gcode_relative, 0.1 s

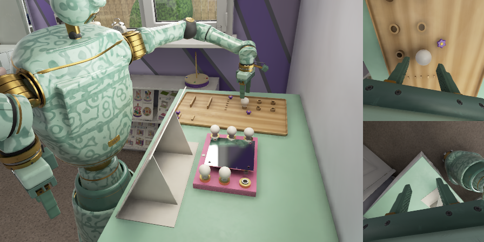R 395 -373 282, 0 0 -100, -99 17 0, 53. L 426 612 91, 2 -1 -100, 1 -100 1, 58. Base. Camera 855 -509 700, -50 68 -54, 83 56 -7

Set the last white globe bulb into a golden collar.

T2 G91 G1 X-0.1 Y0.2 Z-7.5
